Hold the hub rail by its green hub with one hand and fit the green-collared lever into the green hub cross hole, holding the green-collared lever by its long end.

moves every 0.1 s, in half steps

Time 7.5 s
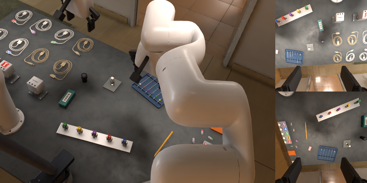C552 R523684405500600500418500558089e529615299 L461673458500600500418500558089e359629437

R500500500500500500460 L500500500500500500460
R505502506498500501460 L498502492500498500460
R512508519497502504460 L495506480500498500460
R528520542494504505460 L489518456500494500500
R541534569489506510460 L484530432500490500460
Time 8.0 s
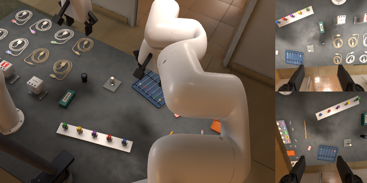C552 R526686411497600497419500559070e528614304 L459675453500600500417500555073e357629436

R553550587486506512460 L477546406500488500460
R560564597485506514460 L475558392500486500460e457524495
R561574599483506515460 L473570388500486500468e461526497
R563584598483506515500 L474578386500486500500e465522497
R559592594483506515500 L474582390500486500500e470518495
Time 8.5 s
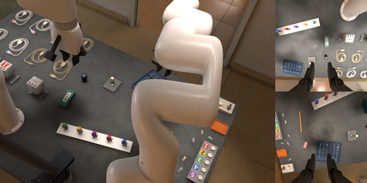C552 R540702433485598483422499563024e522621338 L453691427500600501411499545029e348634434

R557598590483508515500 L475588392497484499500e479514497
R553604583483508515500 L475594398497484499500e486510498
R545606576483506515500 L477596402497486499500e497502499
R537604560484506513500 L480596407497486499500e508492498
R528600546488506511500 L484596414499486498500e521482496
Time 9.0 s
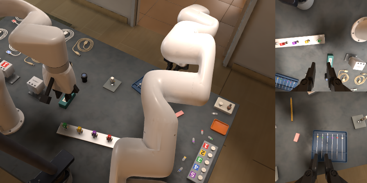C552 R551727451473592470426500567016e531648370 L448713403500600500406499533028e346635433

R518582531494506505500 L486590428499488498500
R509562518 L489580443499490498500
R503538510500502500500 L494562458497492499500
R502522504 L497546472497494499500
L501528484
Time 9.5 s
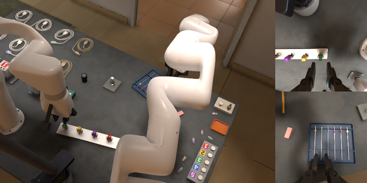C552 R554739454471590469428500569016e536662376 L446729392499600501403499526028e355628430

L501516493499498498500
L503506496499498498500
hold
R500500500
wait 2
R501510502 L501508502
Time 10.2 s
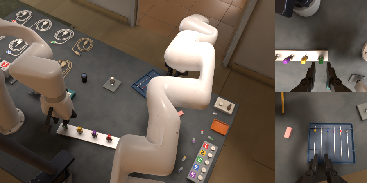C552 R553738455471591469428500569016e536662376 L446731391500600500403500525028e356627430

R503520501500502500500 L502520504
R503536501 L500534504
R503542501500504500500 L499542503
R500544500 L499542503500502500500
R502538499 L500536500
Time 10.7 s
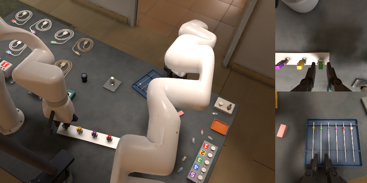C552 R554746455470590469429500570016e537665377 L446738392499600500403499525028e362622426

R501524502 L502524499
R501514502 L498516501
R498508501 L500506500
L500502500
hold
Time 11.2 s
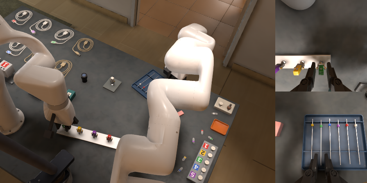C552 R554750455470591470429500570016e537666378 L446742392500600500403500526028e366620424

R500500500500500500484 L500500500500500500472
hold
hold
hold
hold
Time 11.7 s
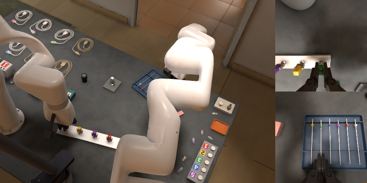C552 R554750455470591470429500570001e537666378 L446742392500600500403500526012e366620424

hold
hold
hold
R500488500
R499476498
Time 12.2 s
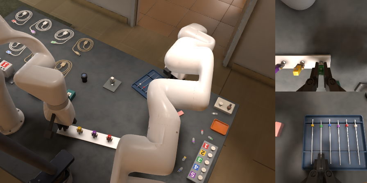C552 R554749455470590470429500570001e537666378 L446742392500600500403500526011e366620424

R497460499
R493456499
R492468497
hold
hold
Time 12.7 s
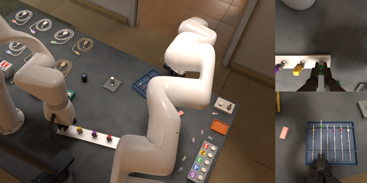C552 R553742454470591470429500570001e536662376 L446742392500600500403500526011e366620424

hold
hold
hold
R490494498500498500500
R478486496501496502500
R450474489504490503500
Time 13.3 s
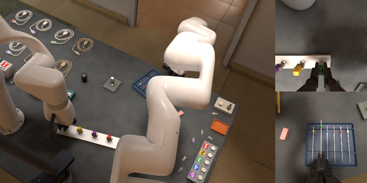C552 R551741454470590470428500570001e535660376 L446742392500600500403500526011e366620424

R426470482507486505500
R393470475511482512500e446422464
R377474470514480520500e449422456
R365482467518478527500
R360488467522478531500
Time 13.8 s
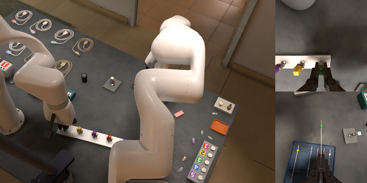C552 R526734449463589474420484557001e525643367 L446742392500600500403500526011e366620424

R358494467522478536500e499446453
R359498466521478537500e545460460
R363502464519478537500e586478470
R359500466519478537500e601500483
R358500467516480537500e589520498
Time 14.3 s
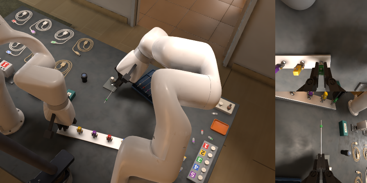C552 R492735440443580479420453536001e535636359 L446742392500600500403500526011e366620424

R363504468514480531500e568534510
R375514465508482525500e540538522
R385522464506486517500e519536524
R408528459503490510500e514532522
R431530456501492506500e517528516
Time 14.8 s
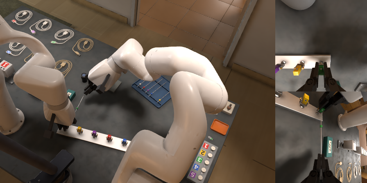C552 R463739431433570475426437521001e544643363 L446742392500600500403500526011e366620424

R458522461e524522508
R477514467e526516503
R488506481e521512498
R495504489e516510501
R499502494e513510500
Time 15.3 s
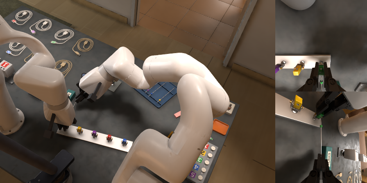C552 R456742424433569474426436520001e549647364 L446742392500600500403500526011e366620424

R500500496e513508500
Re512508501
R498500496
Re507506501
hold
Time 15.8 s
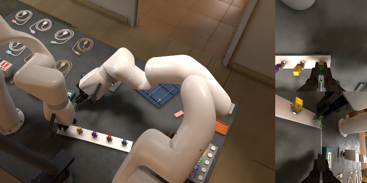C552 R456742424433569474426436520001e552649364 L446742392500600500403500526011e366620424

hold
hold
R501500497
R500502496e508504498
R500502491e513508498
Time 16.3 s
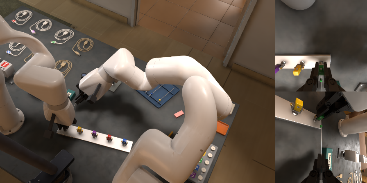C552 R456742423433569474426436520001e552649364 L446742392500600500403500526011e366620424

R498502492e515510499
R498500492e513508498
R497498490500498500500e513508498
R497498490502498499500e512506496
R500500491e512506496
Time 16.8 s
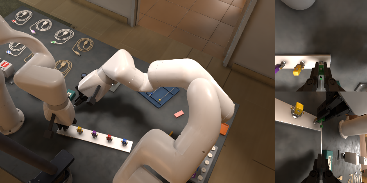C552 R456742421433570474426436519001e556651364 L446742392500600500403500526011e366620424

R496500488e510504497
R495500487e507500496
R495500487
R496500488
R496500488
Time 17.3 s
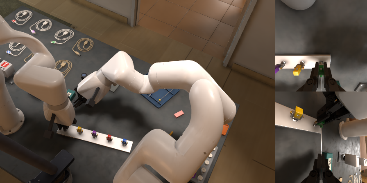C552 R455742419433570475426436519001e557651363 L446742392500600500403500526011e366620424

R495500487
hold
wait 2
R495502491
R496502496
hold
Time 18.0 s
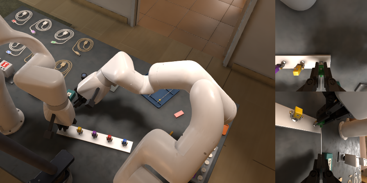C552 R455742418433570475426436519001e557651363 L446742392500600500403500526011e366620424

R496502496
R497500495
R495500491
R495500491
hold
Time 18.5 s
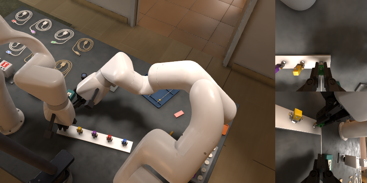C552 R454742417433570475426436519001e557651363 L446742392500600500403500526011e366620424

hold
R497500495
R498500496500498500510 L499500503500500500516
hold
hold
R498500501
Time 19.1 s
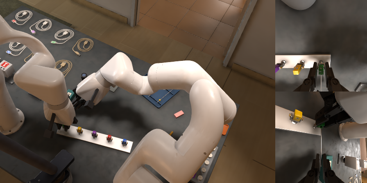C552 R454742417433570474426436518012e557651363 L446742392500600500403500526024e366620424

hold
hold
R503500501 L500498500
R509492504 L500490500
R520480508 L500478500
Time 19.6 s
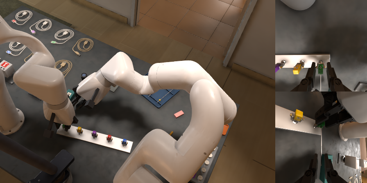C552 R455741417433570474426436519016e557651363 L446741392500600500403500526028e365621424

R534458514 L503456501
R547442519 L501438502
R555428524 L502426504e442542536
R551424521 L499426507e452540533
R539438516 L500440509
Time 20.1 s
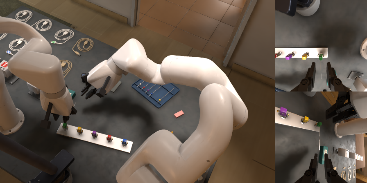C552 R466727422433570475426436519016e561645355 L446726393501600500403501526028e353629431

R525456510 L499458507
R511478504 L499480503
R504490503
L500498500
hold
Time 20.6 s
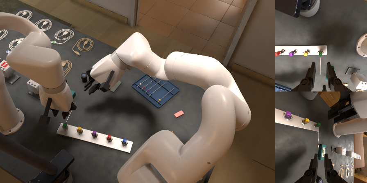C552 R468722423433570474426436519016e562644353 L446722394500600500403500526028e351631433

hold
hold
hold
hold
hold
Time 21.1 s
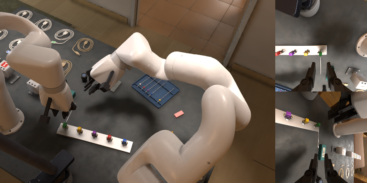C552 R468722423433570474426436519016e562644353 L446722394500600500403500526028e351631433

hold
hold
hold
hold
hold
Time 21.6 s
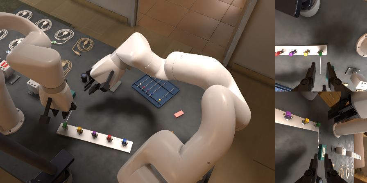C552 R468722423433570474426436519016e562644353 L446722394500600500403500526028e351631433

done
